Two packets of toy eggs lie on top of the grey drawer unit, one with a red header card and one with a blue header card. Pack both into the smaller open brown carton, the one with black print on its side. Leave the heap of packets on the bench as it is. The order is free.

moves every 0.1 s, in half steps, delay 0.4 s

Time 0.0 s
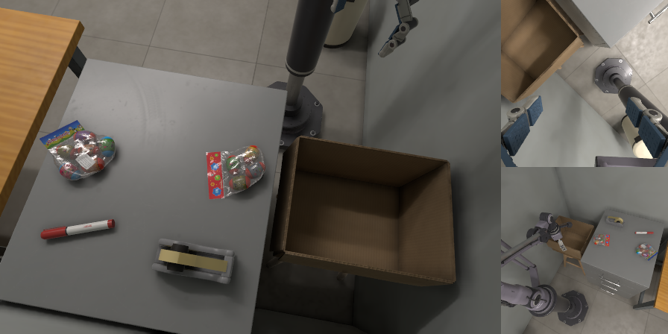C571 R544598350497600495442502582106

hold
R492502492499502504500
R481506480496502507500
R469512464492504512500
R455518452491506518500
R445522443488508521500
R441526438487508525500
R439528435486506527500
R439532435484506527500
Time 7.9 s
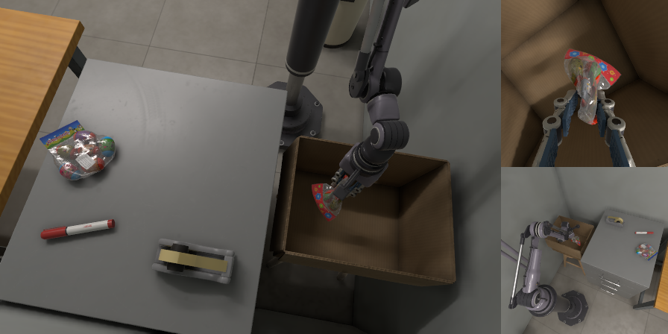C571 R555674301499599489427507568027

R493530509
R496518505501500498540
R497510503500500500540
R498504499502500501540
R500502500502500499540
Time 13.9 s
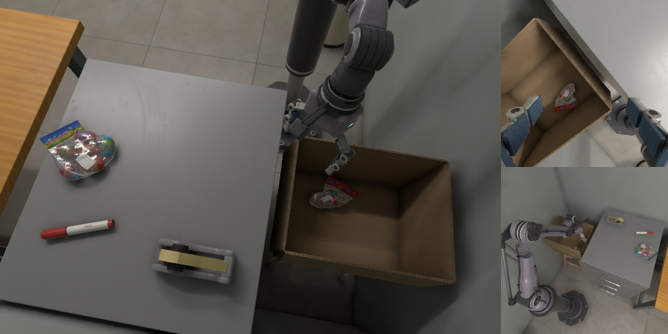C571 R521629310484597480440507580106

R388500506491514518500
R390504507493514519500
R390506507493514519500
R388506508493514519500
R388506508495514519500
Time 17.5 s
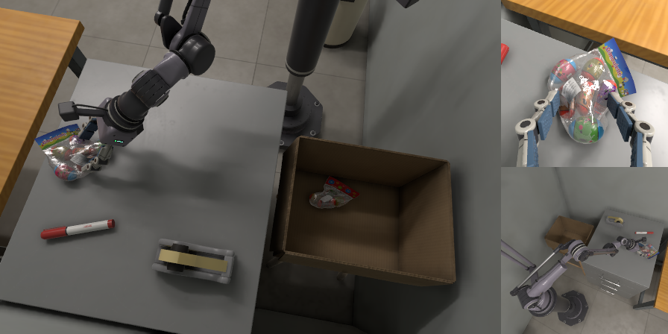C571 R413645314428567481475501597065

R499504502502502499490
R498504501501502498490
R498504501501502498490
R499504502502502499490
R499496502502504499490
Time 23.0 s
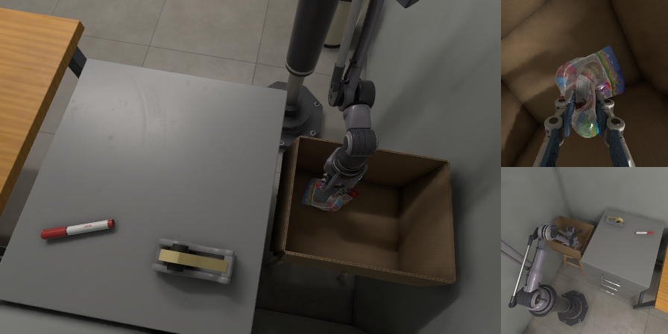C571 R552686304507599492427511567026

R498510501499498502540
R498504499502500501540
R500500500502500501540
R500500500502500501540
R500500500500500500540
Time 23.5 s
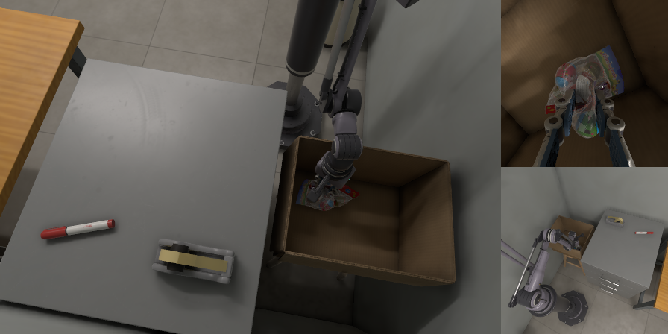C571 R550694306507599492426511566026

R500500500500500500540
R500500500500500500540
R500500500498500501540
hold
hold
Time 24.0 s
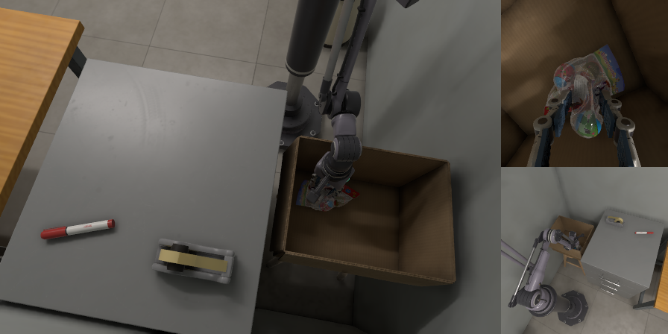C571 R550694306507599493426510567062

hold
hold
hold
hold
hold
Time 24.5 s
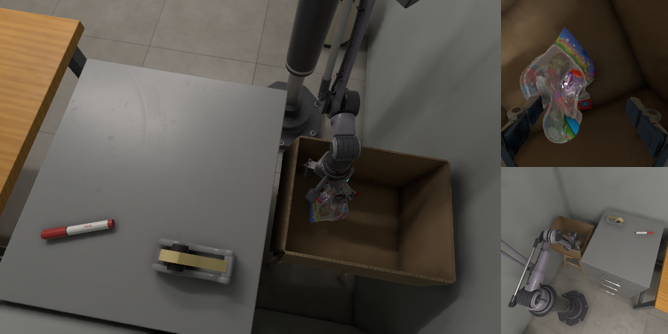C571 R550694306508599492427511567105

hold
hold
hold
hold
hold
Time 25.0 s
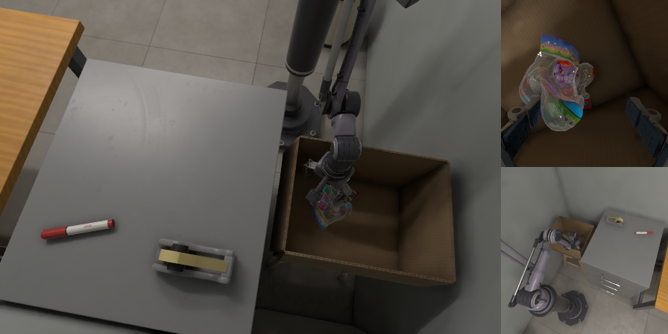C571 R550694306507599493427510568104

hold
hold
hold
hold
hold
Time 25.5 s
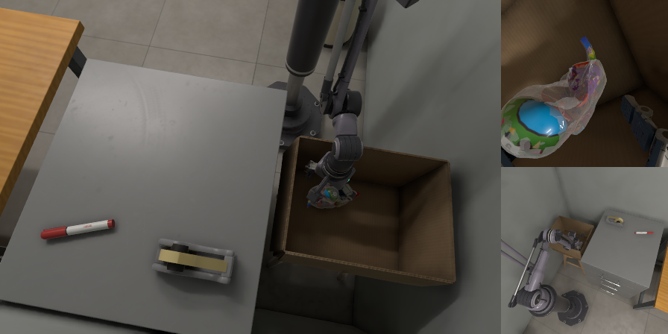C571 R550694306506600493427509568096

hold
hold
hold
hold
hold
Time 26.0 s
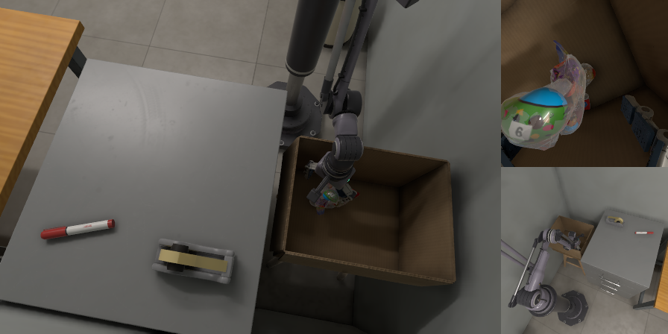C571 R550694306506600493427509567096

hold
hold
hold
hold
hold
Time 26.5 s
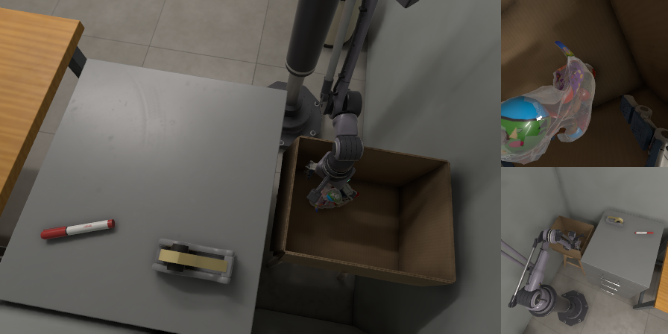C571 R550694306506600493426509567094

hold
hold
hold
hold
hold
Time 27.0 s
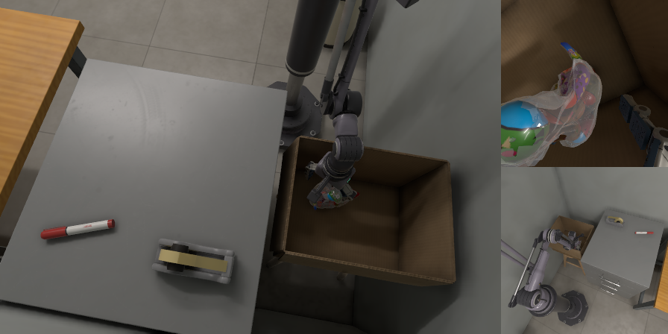C571 R550694306506600493426509567092

R500500500499500498500
hold
hold
hold
hold
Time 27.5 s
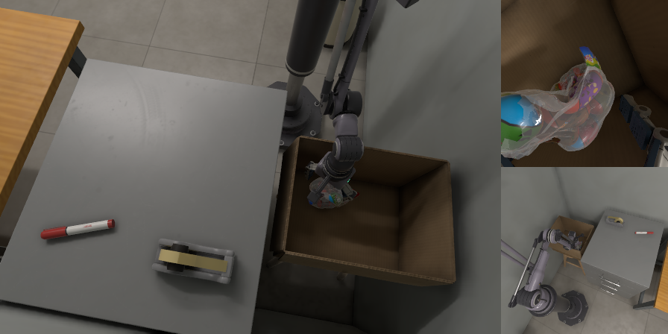C571 R550694306506600493426509567093

hold
hold
hold
hold
hold
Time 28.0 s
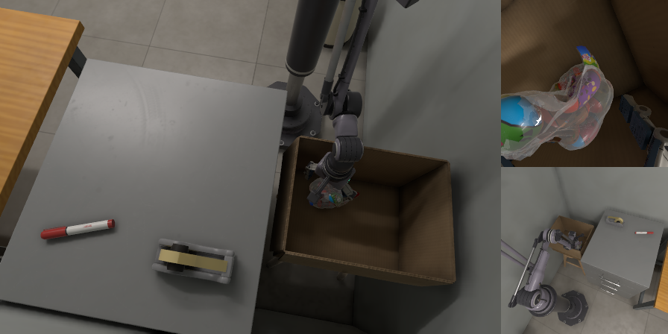C571 R550694306506600494426509567093

hold
hold
hold
hold
hold
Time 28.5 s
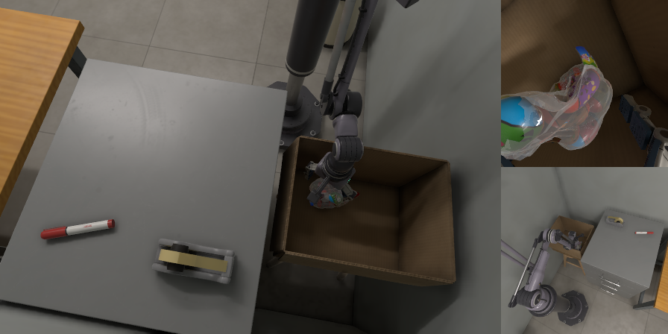C571 R550694306506600494426509567094

hold
hold
hold
hold
hold
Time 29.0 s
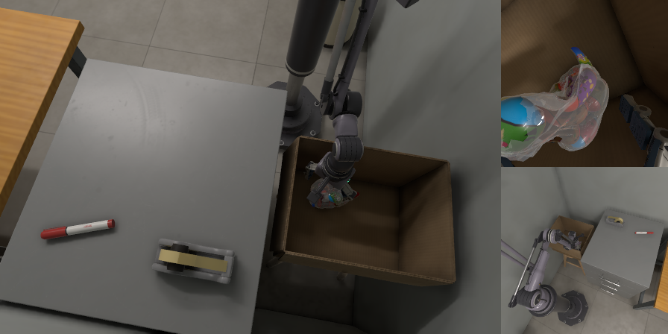C571 R550694306506600494426509567093

hold
hold
hold
hold
hold
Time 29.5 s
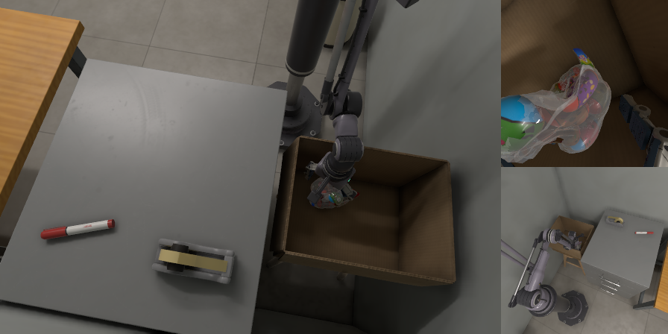C571 R550694306506600494426509566093

hold
hold
hold
hold
hold
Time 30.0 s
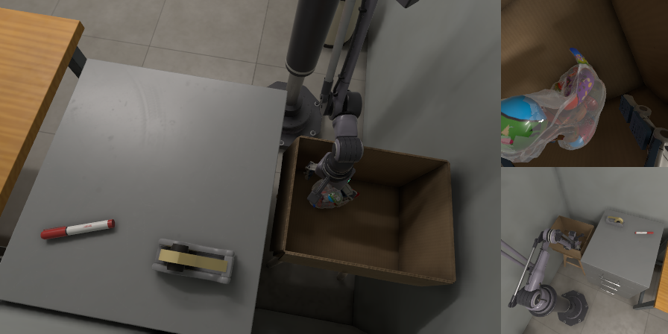C571 R550694306506600494425509566094

hold
hold
hold
R500500500496502499460
R500500500496502499460
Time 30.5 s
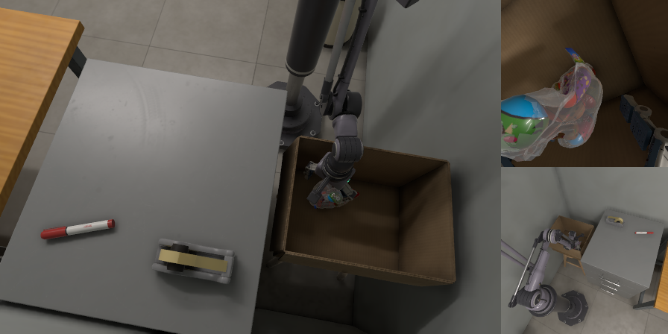C571 R550694306506600494425509566094

R501498498496502499460
R498498499498504499460
R500500500498502499490
R500500500498502499490
R500500500498502499490
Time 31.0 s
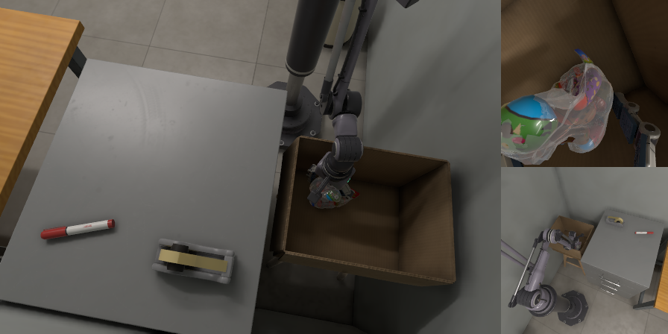C571 R550694306507600493425510566052

R498500499498502501490
R500500500498502501490
hold
hold
hold
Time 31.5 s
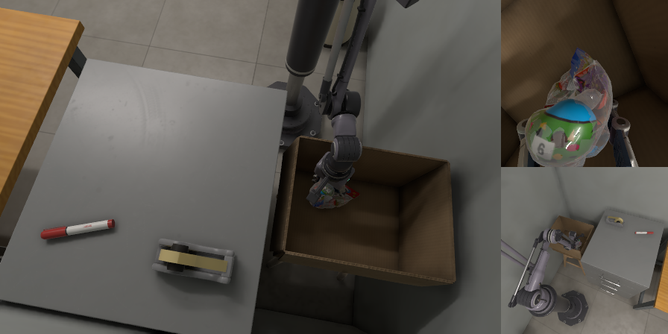C571 R550694306507600493426510566035

hold
R500500500498500499490
hold
R501500498501500498496
R501500498501500498540
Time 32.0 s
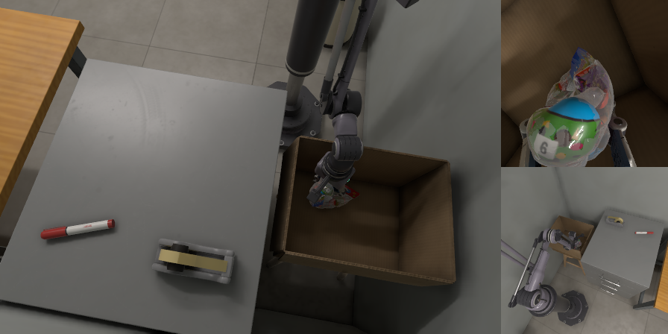C571 R550694306506600493426510567029

R500500500501500498540
R500500500501498498540
R500498500499498498520
hold
hold
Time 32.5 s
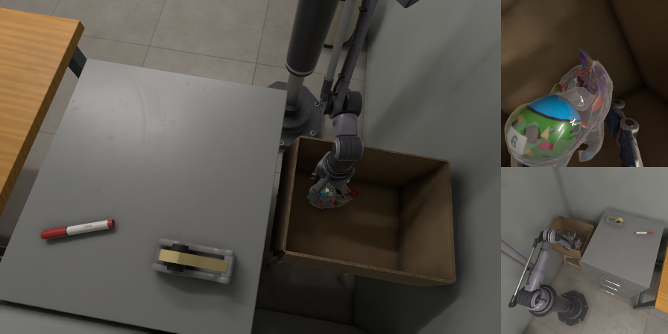C571 R550694306506600493426509567061

R500500500498502499500
hold
hold
hold
hold
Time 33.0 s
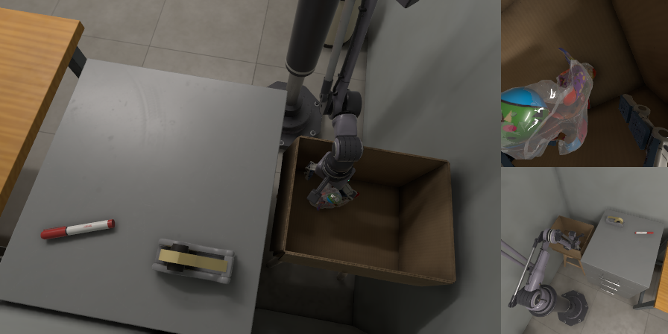C571 R550694306506600493426509566093

hold
hold
hold
hold
hold
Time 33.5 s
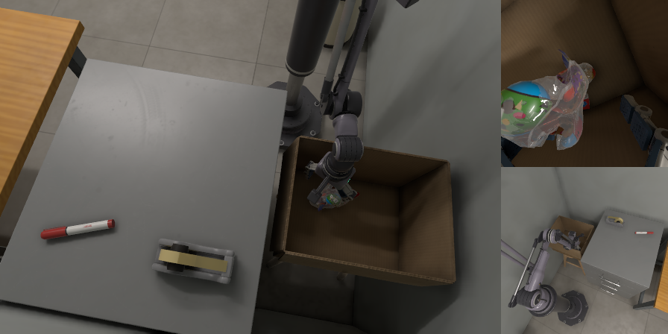C571 R550694306506600494426509566094

hold
hold
hold
hold
hold
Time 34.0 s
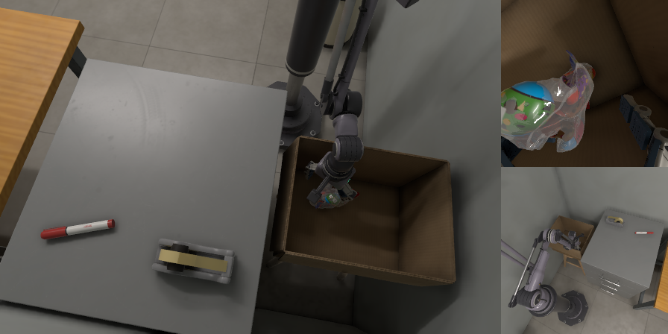C571 R550694306506600494426509567093

hold
hold
hold
hold
hold
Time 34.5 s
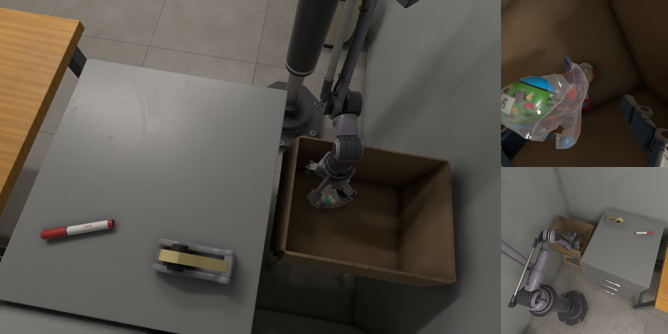C571 R550694306506600493426509567095

hold
hold
hold
hold
hold
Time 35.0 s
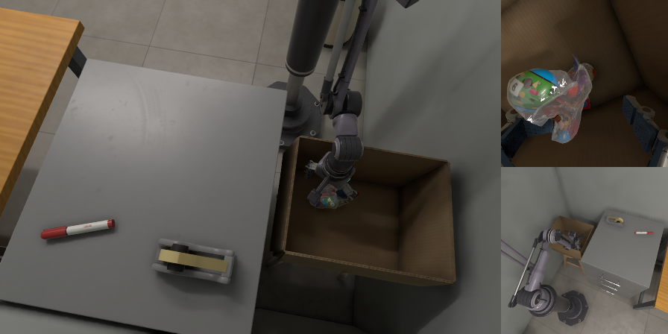C571 R550694306506600493426509566099

hold
hold
hold
hold
hold
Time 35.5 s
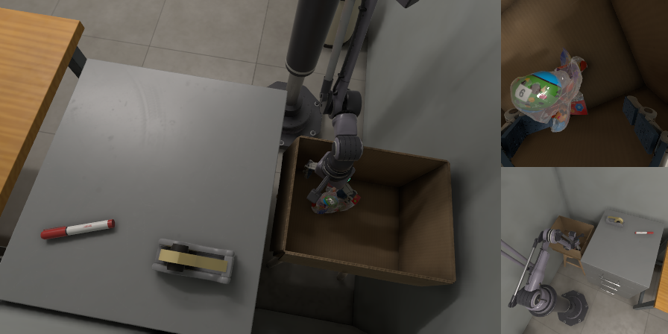C571 R550694306506600493426510566100

hold
hold
hold
hold
hold
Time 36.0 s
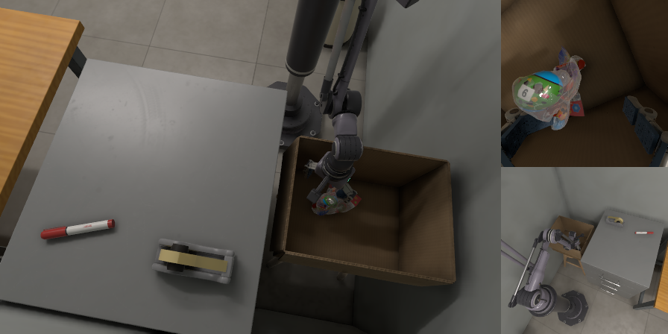C571 R550694306506600493426510566100

hold
hold
hold
hold
hold
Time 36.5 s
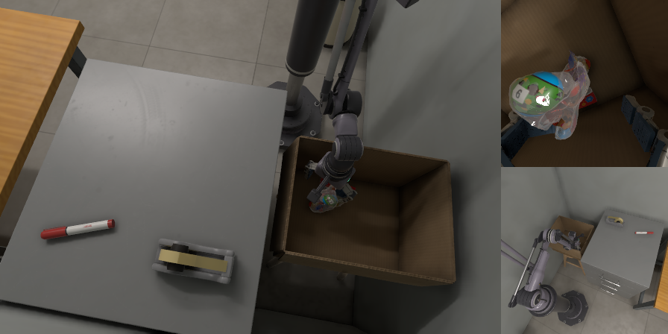C571 R550694306506600493426509567097

hold
hold
hold
hold
hold
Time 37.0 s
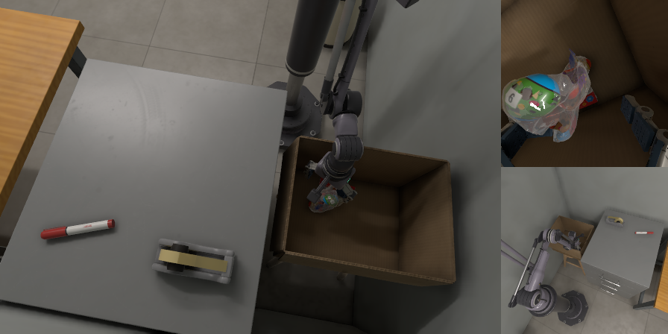C571 R550694306506600493426509567096

hold
hold
hold
hold
hold
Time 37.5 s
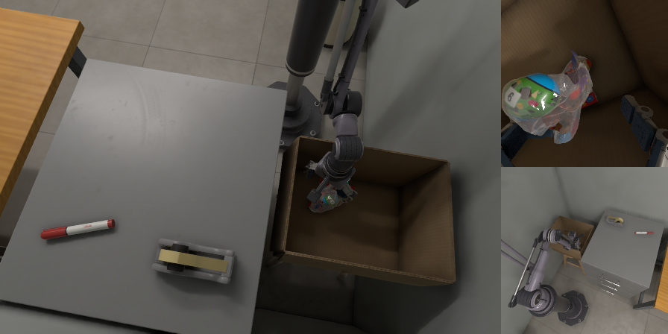C571 R550694306506600493426509567096

hold
hold
hold
hold
hold
hold
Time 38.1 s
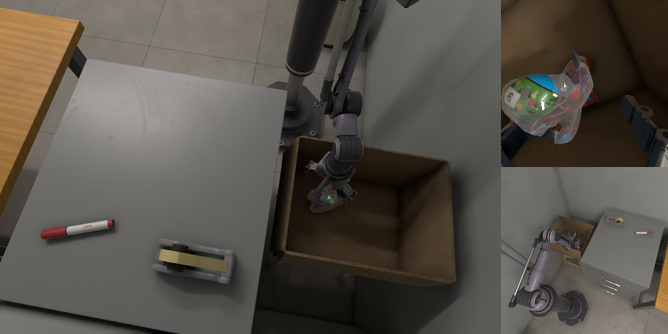C571 R550694306506600493426509567096

hold
hold
hold
hold
hold
